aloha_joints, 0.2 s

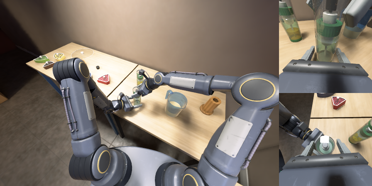R joints -6 43 32 96 -13 28 139, 477 122 151, 15 66 -74, 98 -22 0, 76. L joints 8 44 -14 123 108 59 4, 478 112 38, 58 -74 -34, -79 -62 0, 74. Torso joints 512. Camera 49 15 661, 63 12 -77, 19 -98 0
[0.136, 0.773, -0.236, 2.155, 1.893, 1.027, 0.064, 0.67, -0.100, 0.744, 0.559, 1.677, -0.227, 0.491, 2.418, 0.69, 0.512]

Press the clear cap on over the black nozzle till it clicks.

[0.174, 0.723, -0.266, 2.187, 1.821, 1.049, 0.083, 0.67, -0.094, 0.679, 0.577, 1.665, -0.200, 0.564, 2.418, 0.69, 0.512]
